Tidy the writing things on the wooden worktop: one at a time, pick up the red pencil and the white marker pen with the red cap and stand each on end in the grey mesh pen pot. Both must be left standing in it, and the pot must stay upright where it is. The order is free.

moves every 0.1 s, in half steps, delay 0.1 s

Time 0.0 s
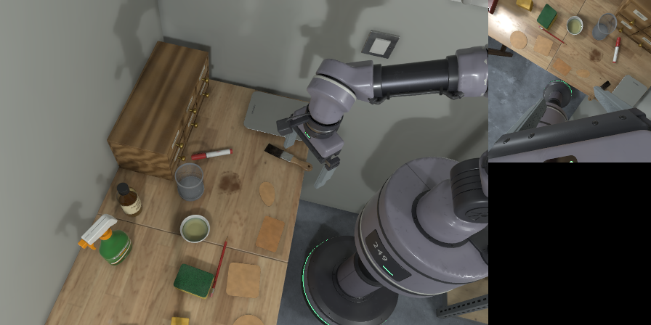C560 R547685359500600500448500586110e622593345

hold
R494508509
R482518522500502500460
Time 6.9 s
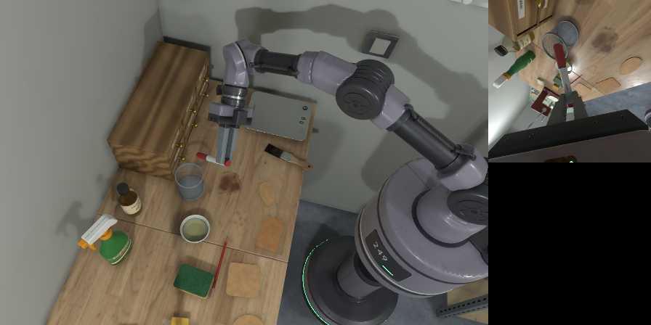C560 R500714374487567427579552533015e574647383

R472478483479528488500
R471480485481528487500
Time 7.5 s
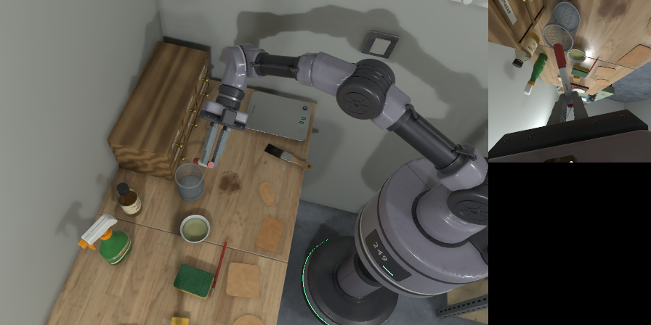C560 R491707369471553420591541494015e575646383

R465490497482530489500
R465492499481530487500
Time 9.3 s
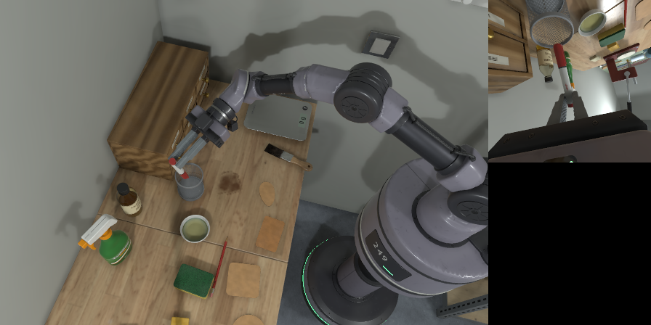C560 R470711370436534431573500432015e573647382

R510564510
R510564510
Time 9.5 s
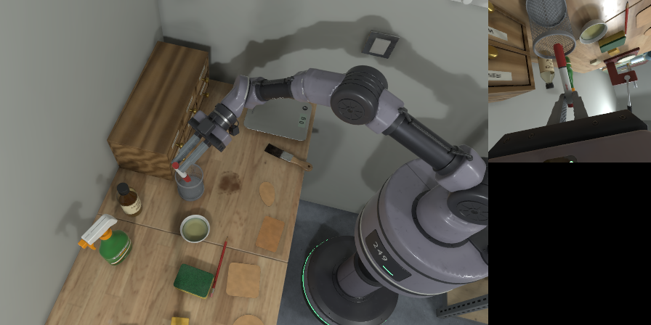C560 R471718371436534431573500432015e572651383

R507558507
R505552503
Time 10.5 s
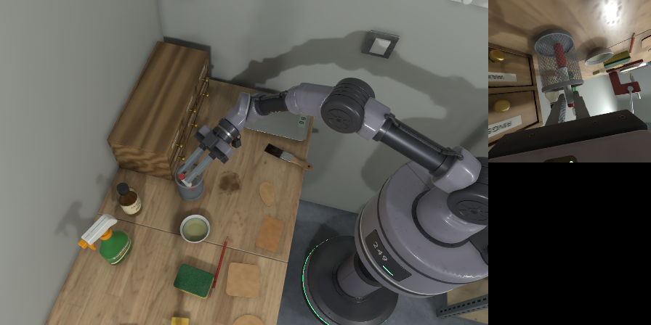C560 R473735373435534432573500431030e571663386

hold
hold
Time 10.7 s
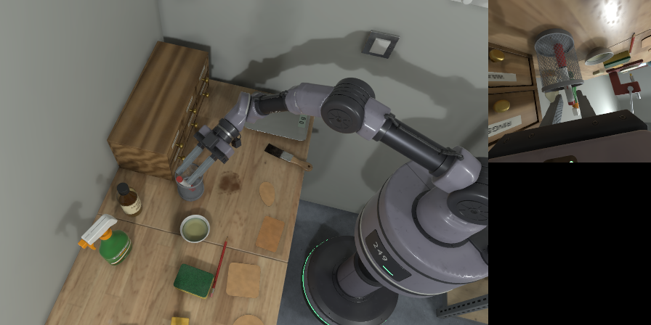C560 R473735373435534432573500431032e571663386

hold
R505478503
R511458506502498498500
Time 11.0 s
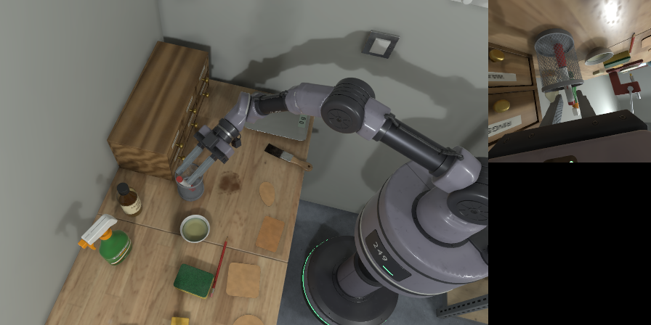C560 R473734373435534432573500431032e571663386

R520458496511490494500
R527468484518482490500
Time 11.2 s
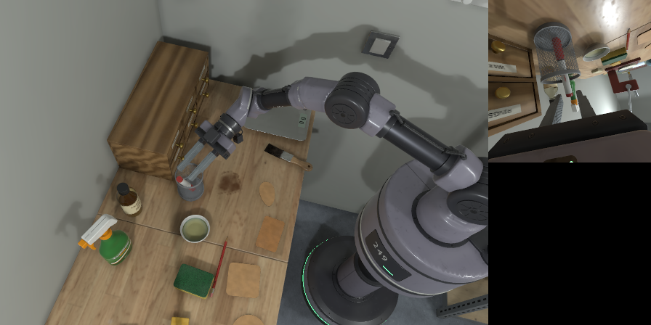C560 R475729373437536431573500432032e572659386

R535484469524478487500
R540500455526476487500
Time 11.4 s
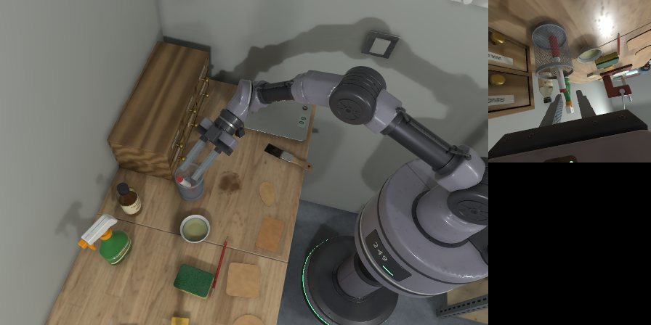C560 R478726371443544430578502438032e573653385

R546514442524476487500
R550526431524476485500
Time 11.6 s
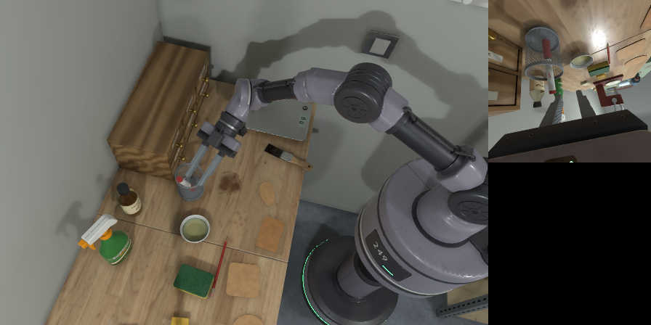C560 R483727365451553430583504445032e573647381

R552538424524478485500
R554546422522478487500
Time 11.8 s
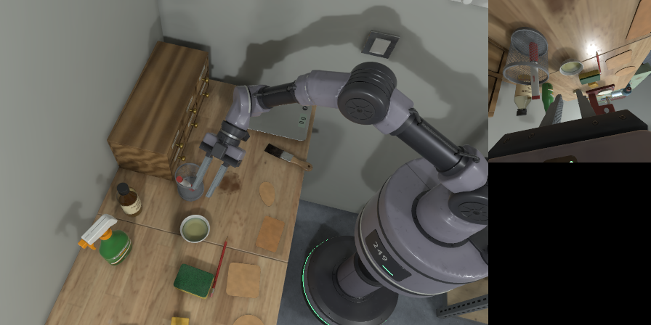C560 R488730358460561432588504452032e573642377

R552552424522478487500
R549556429522480487500
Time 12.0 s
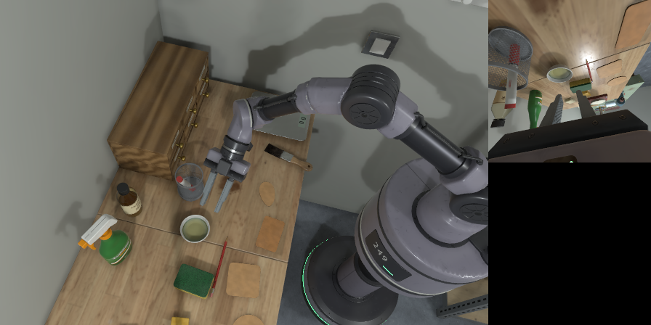C560 R494736349468568434591504460032e572638372

R544562434520480488500
R539568441520480488500
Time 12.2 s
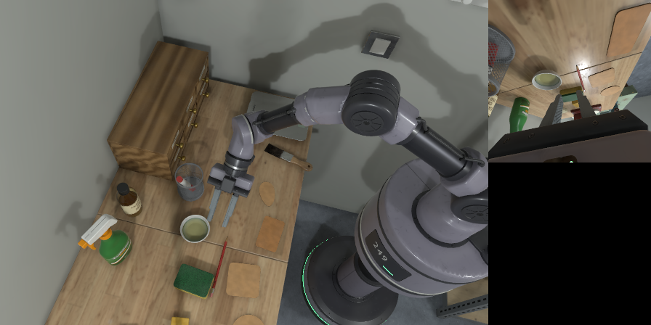C560 R499742341476575438594503467032e571636366

R526568458516486491500
R513564473509492494500
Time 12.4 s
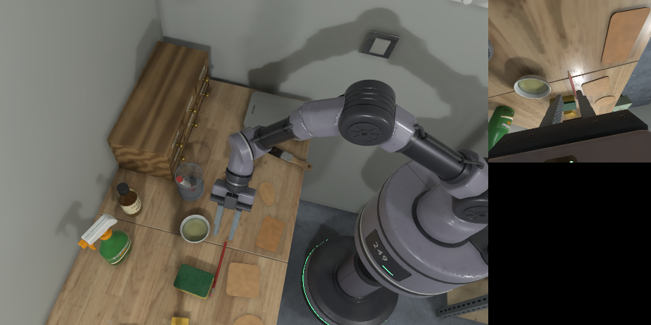C560 R503750335484580442597501474032e569638361

R503554483504496497500
R498542490
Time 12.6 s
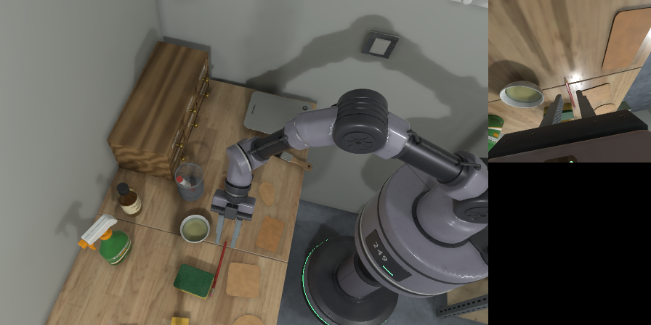C560 R504757332486581444597500476032e566642359

R499528494
R499516496
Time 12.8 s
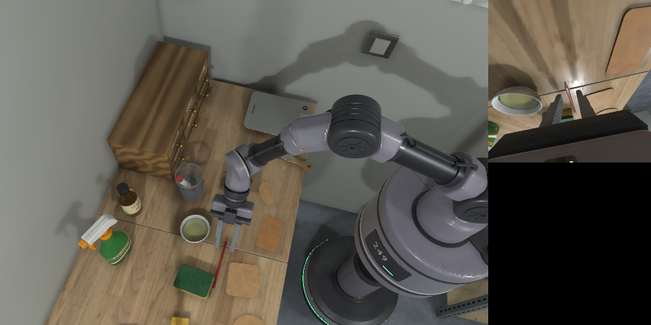C560 R504761331487582444597499476032e565645358

hold
R500502500
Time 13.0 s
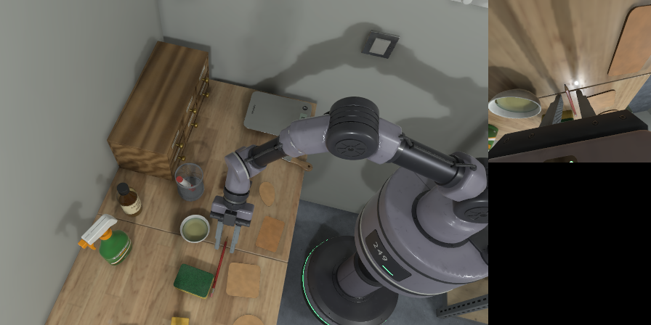C560 R504762331487582444597500476032e564647358

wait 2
R500500500500500500468
hold
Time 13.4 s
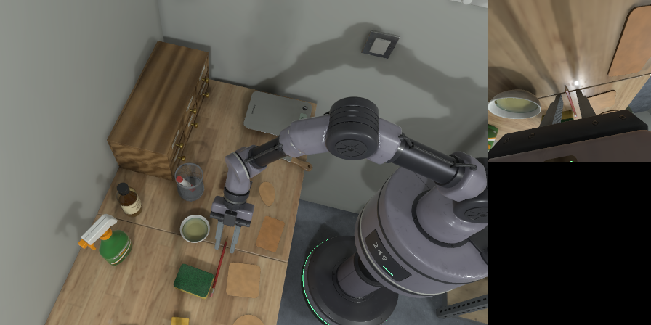C560 R504763331486582444597500476032e564647358

hold
hold
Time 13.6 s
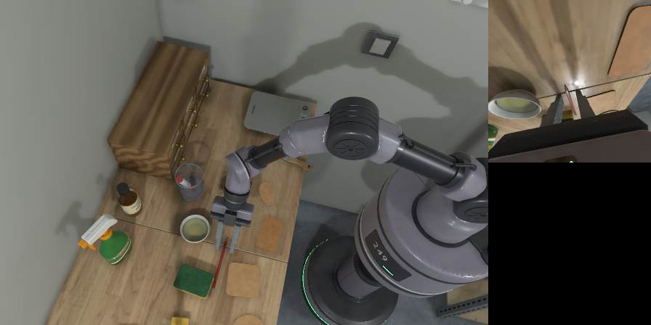C560 R504763331486582444597500476020e564647358

hold
hold
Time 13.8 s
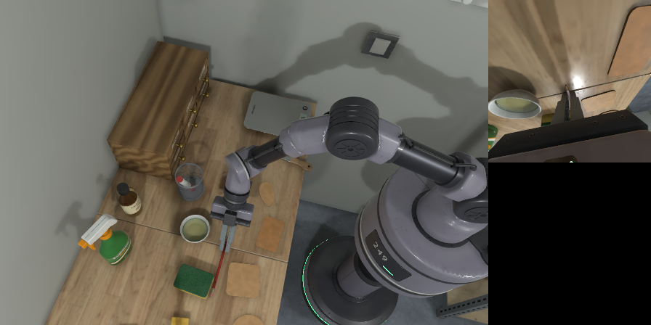C560 R504763331486582444597500476006e564647358

R500496500
R500480500
R502458502
